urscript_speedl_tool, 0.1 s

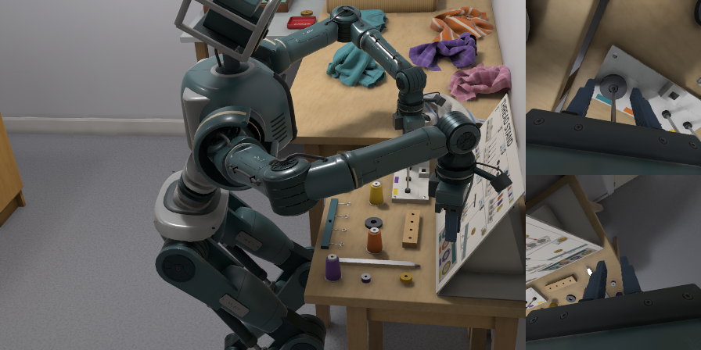R 282 818 1100, 1 100 0, -41 1 -91, 22. L 308 984 1696, 0 100 0, 10 0 -100, 55. Base. Camera 1021, -5 52 86, 100 9 0

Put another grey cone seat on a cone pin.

speedl(in_tool([0.000, 0.000, 0.000, 0.00, 0.00, 0.00]), a=5) # right
rq_move(204) # right
speedl(in_tool([0.000, -0.002, -0.185, 0.00, 0.00, 0.00]), a=5) # left
rq_move(128) # left
set_base([0.000, 0.000, 0.00])
